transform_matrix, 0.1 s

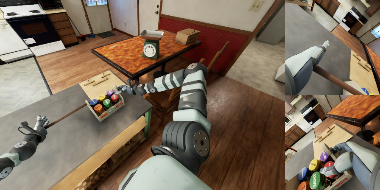R 556 -323 133, 60 75 -28, 65 -66 -38, 63, tips 13 3 105, 20 77 106, 6 79 105, -8 34 55. L 657 33 145, 33 -91 -23, -82 -40 40, 23, tips 47 -87 63, 22 -118 85, 3 -129 85, -15 -122 82. Base. Head -50 48. Camera 104 -63 639, 43 -51 -74, -77 -64 0
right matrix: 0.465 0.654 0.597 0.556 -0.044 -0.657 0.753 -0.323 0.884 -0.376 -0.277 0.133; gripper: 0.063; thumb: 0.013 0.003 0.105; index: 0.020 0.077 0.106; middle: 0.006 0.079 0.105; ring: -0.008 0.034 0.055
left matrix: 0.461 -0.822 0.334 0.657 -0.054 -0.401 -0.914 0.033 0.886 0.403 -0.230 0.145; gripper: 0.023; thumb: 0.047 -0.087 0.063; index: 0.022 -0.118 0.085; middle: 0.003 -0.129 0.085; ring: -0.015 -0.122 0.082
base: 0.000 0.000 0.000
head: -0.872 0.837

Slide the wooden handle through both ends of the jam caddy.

right matrix: 0.465 0.673 0.575 0.556 -0.042 -0.632 0.774 -0.315 0.884 -0.384 -0.265 0.134; gripper: 0.047; index: 0.020 0.070 0.106; middle: 0.004 0.067 0.106
left matrix: 0.462 -0.820 0.339 0.655 -0.046 -0.404 -0.914 0.014 0.886 0.406 -0.224 0.146; gripper: 0.024; index: 0.022 -0.120 0.081
